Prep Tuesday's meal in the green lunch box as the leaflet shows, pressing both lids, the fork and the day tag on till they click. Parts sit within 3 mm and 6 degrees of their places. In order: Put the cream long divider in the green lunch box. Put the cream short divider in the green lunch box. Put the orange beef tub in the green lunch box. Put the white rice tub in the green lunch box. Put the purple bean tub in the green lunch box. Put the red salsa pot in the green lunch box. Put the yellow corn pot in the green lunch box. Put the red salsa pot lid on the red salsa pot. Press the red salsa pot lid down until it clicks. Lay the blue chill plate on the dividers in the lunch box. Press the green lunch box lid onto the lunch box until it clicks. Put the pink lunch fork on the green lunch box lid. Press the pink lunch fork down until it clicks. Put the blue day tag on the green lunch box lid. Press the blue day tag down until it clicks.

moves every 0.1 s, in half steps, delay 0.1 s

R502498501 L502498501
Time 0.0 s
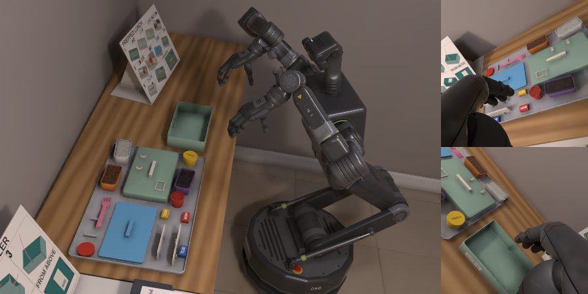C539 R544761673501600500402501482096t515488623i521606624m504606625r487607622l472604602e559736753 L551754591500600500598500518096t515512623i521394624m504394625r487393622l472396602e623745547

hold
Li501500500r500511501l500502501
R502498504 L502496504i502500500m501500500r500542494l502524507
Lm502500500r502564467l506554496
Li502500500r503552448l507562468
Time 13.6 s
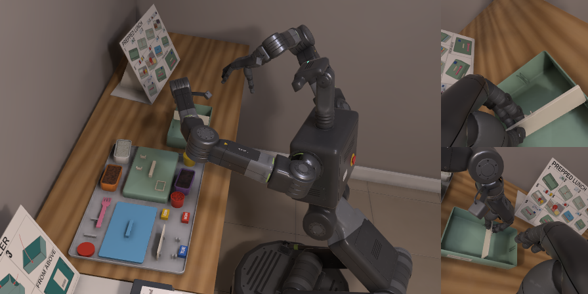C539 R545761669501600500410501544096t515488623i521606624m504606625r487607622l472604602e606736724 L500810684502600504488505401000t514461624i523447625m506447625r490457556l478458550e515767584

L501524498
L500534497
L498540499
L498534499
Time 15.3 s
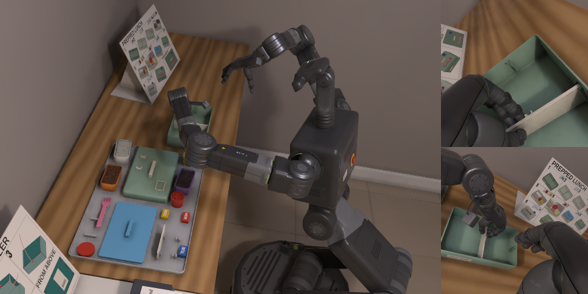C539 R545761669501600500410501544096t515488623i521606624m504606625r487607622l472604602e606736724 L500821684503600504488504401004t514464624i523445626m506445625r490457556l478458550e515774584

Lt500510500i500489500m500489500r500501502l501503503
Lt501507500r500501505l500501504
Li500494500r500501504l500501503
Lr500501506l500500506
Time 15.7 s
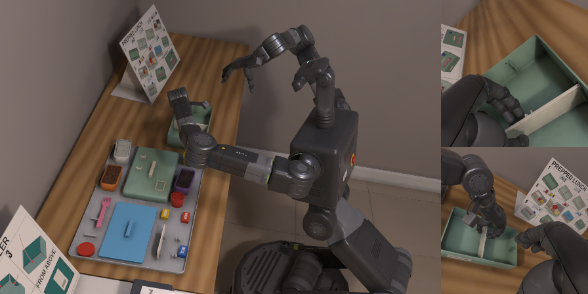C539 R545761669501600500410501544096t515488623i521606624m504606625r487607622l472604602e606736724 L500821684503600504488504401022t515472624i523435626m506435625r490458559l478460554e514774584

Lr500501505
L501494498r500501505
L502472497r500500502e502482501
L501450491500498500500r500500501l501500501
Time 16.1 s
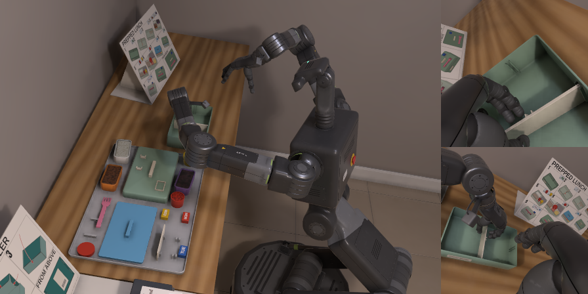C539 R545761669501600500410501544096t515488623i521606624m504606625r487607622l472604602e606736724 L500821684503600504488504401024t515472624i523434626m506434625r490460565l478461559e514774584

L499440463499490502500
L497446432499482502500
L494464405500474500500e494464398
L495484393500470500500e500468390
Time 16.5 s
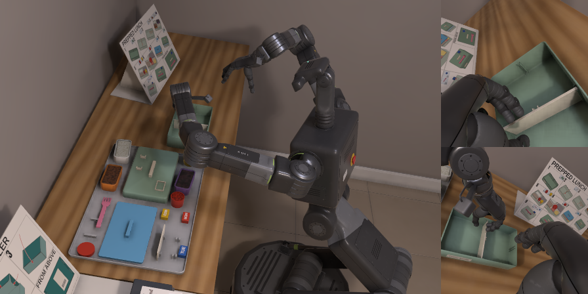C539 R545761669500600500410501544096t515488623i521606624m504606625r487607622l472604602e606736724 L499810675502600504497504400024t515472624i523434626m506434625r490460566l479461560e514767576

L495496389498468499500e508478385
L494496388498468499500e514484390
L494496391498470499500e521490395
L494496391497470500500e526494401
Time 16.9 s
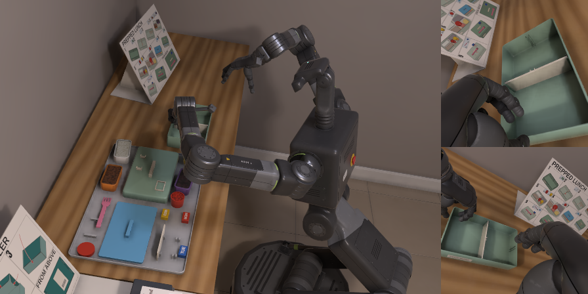C539 R545761669501600500410501544096t515488623i521606624m504606625r487607622l472604602e606736724 L497809652501600504520504402024t515472624i523434626m506434625r490460566l479461560e515761552

L494496391497470500500e532498403
L494498391497468500500e537500406
L494498391498468499500
L494496391498468499500
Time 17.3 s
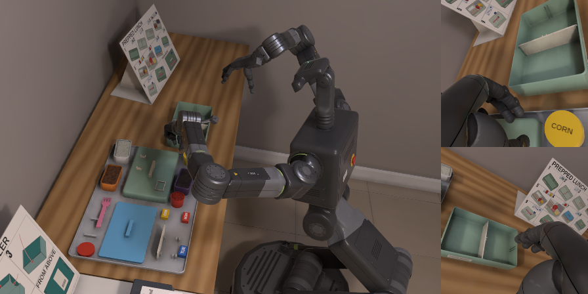C539 R545761669501600500410501544096t515488623i521606624m504606625r487607622l472604602e605736724 L496809629500600504541503409024t515472624i523434626m506434625r490460566l479461560e522760531

L494496391497470500500
L495496393497470500500
L493498392497470500500
L495498393497470500500
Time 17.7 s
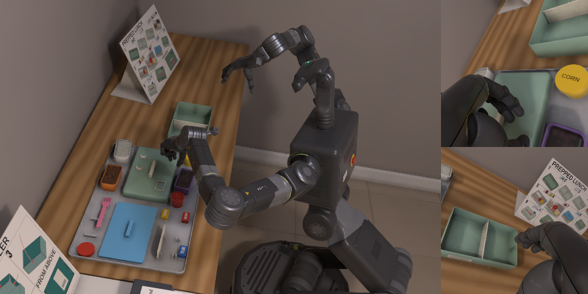C539 R545761669501600500410501544096t515488623i521606624m504606625r487607622l472604602e605736724 L494809606499600503561503421024t515472624i523434626m506434625r490460566l479461560e533766512

L495496393497468500500
L494496391498468499500
L494498391498468499500
L493498392497470500500
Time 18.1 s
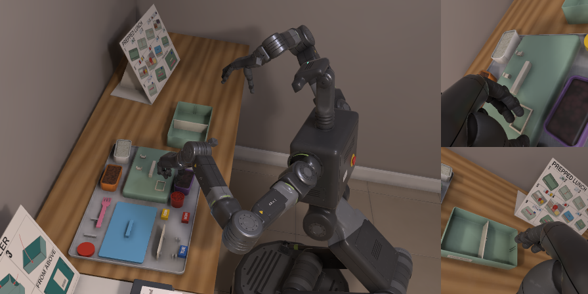C539 R545761669501600500410501544096t515488623i521606624m504606625r487607622l472604602e605736724 L493809583499600503577502436024t515472624i523434626m506434625r490460566l479461560e546774499

L495498393497470500500
L495498393498468499500
L496498392498468499500e558538477
L494498391498468499500e556542481
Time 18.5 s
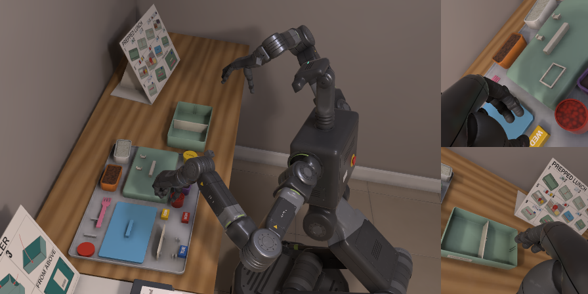C539 R545761669501600500410501544096t515488623i521606624m504606625r487607622l472604602e605736724 L491809560499600502589502455024t515472624i523434626m506434625r490460566l479461560e560781490

L493498392498468499500m501500500e546540486
L493498392498470499500
L495500393496470499500
L495502401497472500500
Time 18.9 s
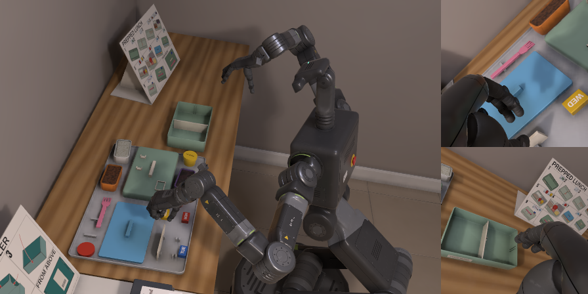C539 R545761669501600500410501544096t515488623i521606624m504606625r487607622l472604602e605736724 L489809537499600501597501476024t515472624i523434626m507434625r490460566l479461560e570789487

L497512429497478500500
L499524460498488499500e518516498
L502520484
L502506497499498502500
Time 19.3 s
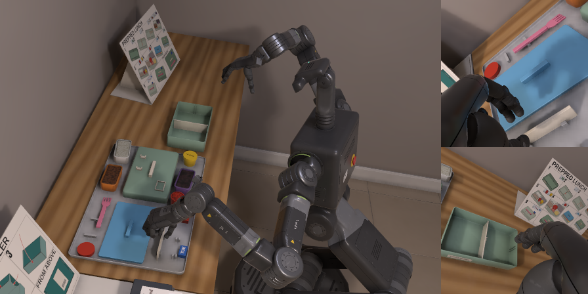C539 R545761669501600500410501544096t515488623i521606624m504606625r487607622l472604602e606736724 L488813524500600500599500489024t515472624i523434626m507434625r490460566l479461560e576793486

hold
hold
L502496501
L502506501
L505522503501500498500
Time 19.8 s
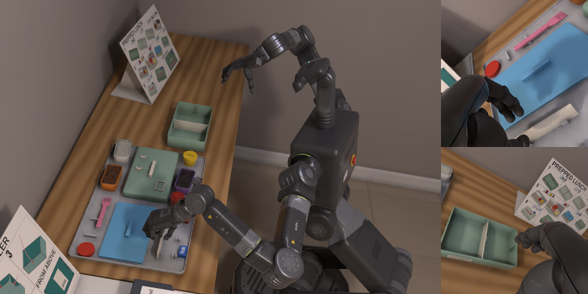C539 R545761669501600500410501544096t515488623i521606624m504606625r487607622l472604602e606736724 L488813524499600500599501490024t515472624i523434626m507434625r490460566l479461560e577793486

L505534503
L503536502
L503526502
hold
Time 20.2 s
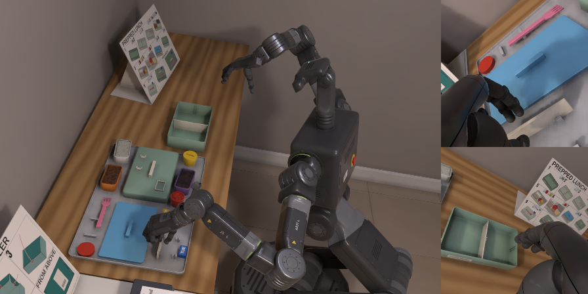C539 R545761669501600500410501544096t515488623i521606624m504606625r487607622l472604602e606736724 L489819524500600500599500490024t515472624i523434626m507434625r490460566l479461560e579794486

hold
hold
L502498501t500496500i500506500m500505500
hold
Li500506500m500505500
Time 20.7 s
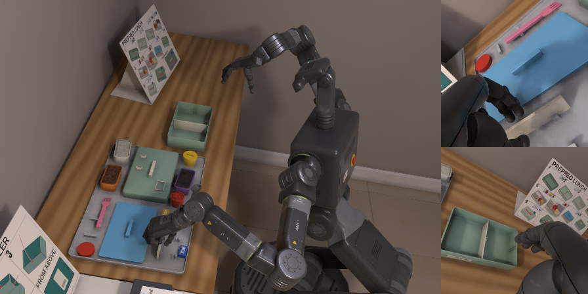C539 R545761669501600500410501544096t515488623i521606624m504606625r487607622l472604602e606736724 L489821524500600500599500490022t515472624i523435626m507435625r490460566l479461560e580794486

Lt500497500i500506499m500505500
Lt500497500i500506500m500505500
Lt500497500i500505500m500505500
Lt500497500i500505500m500505500
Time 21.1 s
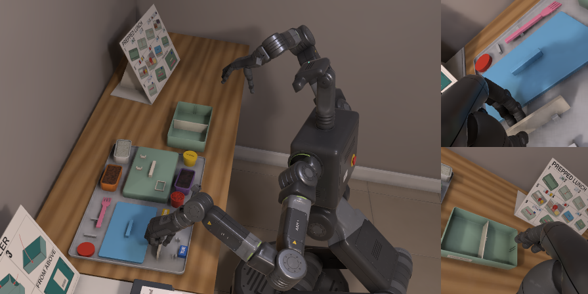C539 R545761669501600500410501544096t515488623i521606624m504606625r487607622l472604602e606736724 L489821524500600500599500490010t515467624i523443625m507442625r490460566l479461560e580794486

Lt500496500i500505500m500505500
Lm500505500
Li500501500
Lt500493498i499505498m499503498l500500499
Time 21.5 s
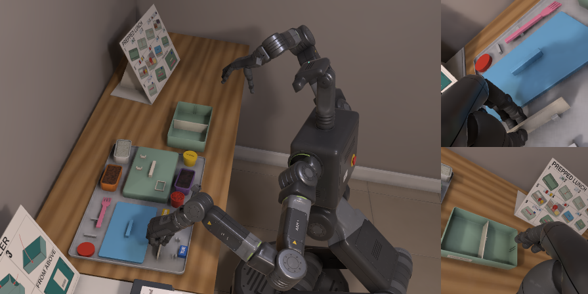C539 R545761669501600500410501544096t515488623i521606624m504606625r487607622l472604602e606736724 L489821524500600500599500490002t515464624i524447626m507447626r490460566l479461560e580794486

Lt501485494i498508496m499506495r500500497l500500497
Lt502479491i497511495m499509494
Lr500500497
L502482501t502481493i497511496r500500497l501499498
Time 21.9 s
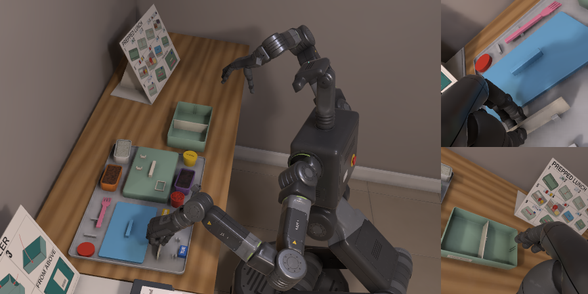C539 R545761669501600500410501544096t515488623i521606624m504606625r487607622l472604602e606736724 L489821524500600500599500490000t515462624i524448625m507448624r490460563l479461557e580794486

L502458501m498509496l501499498
L500430507i497512495r500500497l501499498e472494505
L498410516r500500497l500500498
L493418541
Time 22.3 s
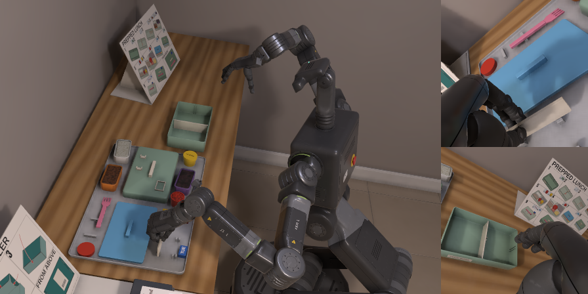C539 R545761669501600500410501544096t515488623i521606624m504606625r487607622l472604602e606736724 L489814525500600500599500490000t515462624i523449626m506448625r490460561l479460555e577793486

L483448576t503481492i498511495r500499497l500500498
L479478603
L477492611
L477496611500502503500i496510496r499499499l500499499
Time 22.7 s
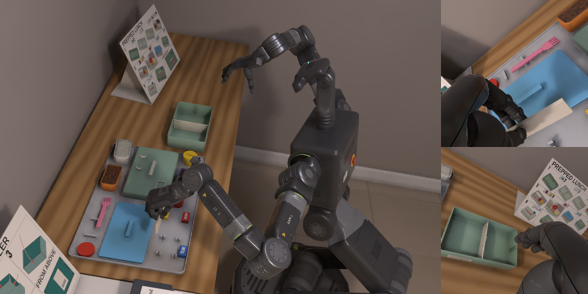C539 R545761669501600500410501544096t515488623i521606624m504606625r487607622l472604602e606736724 L485803538500600500599500490000t515462624i525449625m506448625r491459557l479460552e565785489

L480496611
L483496610
L483496610i497511495r500498499l500499499
L484496609e432452557
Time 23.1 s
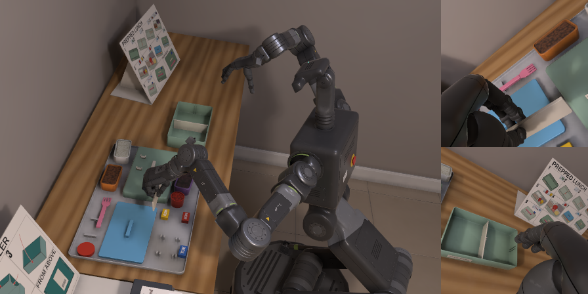C539 R545761669501600500410501544096t515488623i521606624m504606625r487607622l472604602e605736724 L481802561499600500599501489000t515462623i523449626m506448625r490458556l478459552e550775496

L486494610500500503500e435448564
L489494612
L491496613500500503500
L493496613
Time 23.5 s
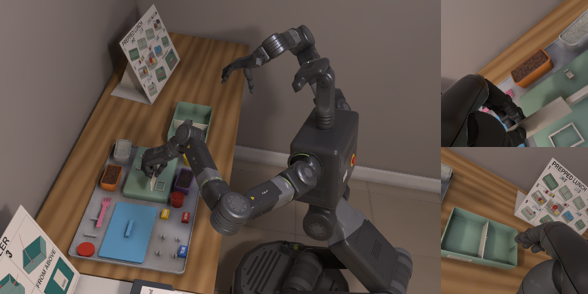C539 R545762669501600500410501544096t515488623i521606624m504606625r487607622l472604602e605736724 L477802584498600500599502489000t515462623i523449625m506448625r490457556l478458551e535765510

L495496611
L497496611e454468592
L502496612502500504500
L505496611
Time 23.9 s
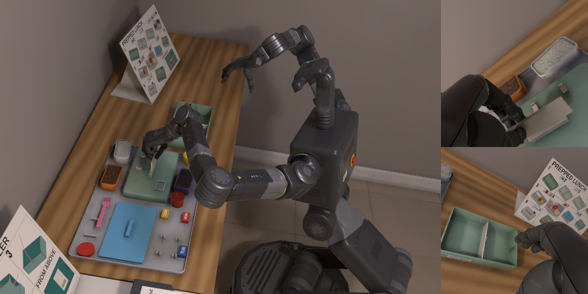C539 R545761669501600500410501544096t515488623i521606624m504606625r487607622l472604602e605736724 L475802608498600500599502489000t515462623i523449625m506448625r490457556l478458551e524758529

L509498612
L513496610e477482601
L519496612500502503500e486482606
L525494611e491490606
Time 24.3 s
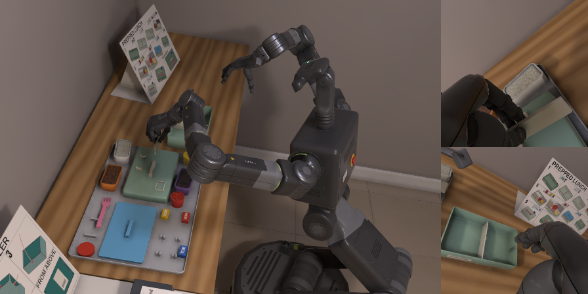C539 R545761669501600500410501544096t515488623i521606624m504606625r487607622l472604602e605736724 L476802631497600501599503489000t515462623i523449625m506448625r490457556l478458551e518754549

L533496609e498492604
L541500605500500503500
L550498599
L557500597
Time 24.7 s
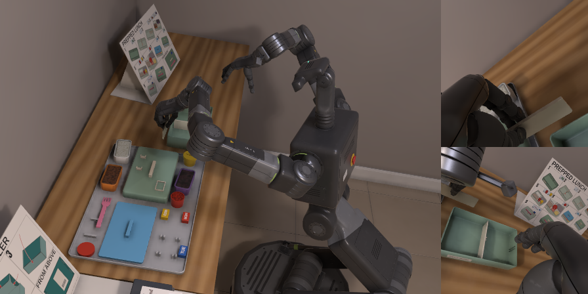C539 R545761669501600500410501544096t515488623i521606624m504606625r487607622l472604602e606736724 L482802653495600500599505488000t515462623i523449625m506448625r490457556l478458551e517752571

L559498593502500501500e522496597
L549498576
L527496539500500503500t502482493
L507496507
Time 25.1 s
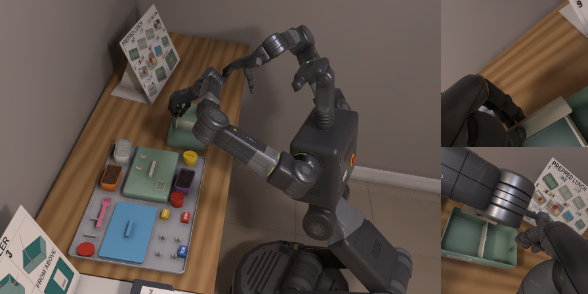C539 R545762669501600500410501544096t515488623i521606624m504606625r487607622l472604602e605736724 L494802673495600500599505488000t515462623i523449625m506448625r490457556l478458551e521752590

L501498496502500501500
hold
hold
hold
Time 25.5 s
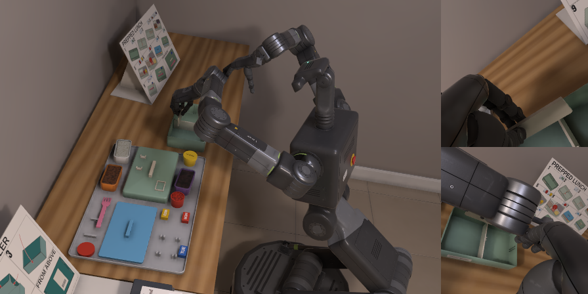C539 R545761669501600500410501544096t515488623i521606624m504606625r487607622l472604602e605736724 L494802674494600501599506489000t515462623i523449625m506448625r490457556l478458551e521752591

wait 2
L501498496
hold
L501498496
hold
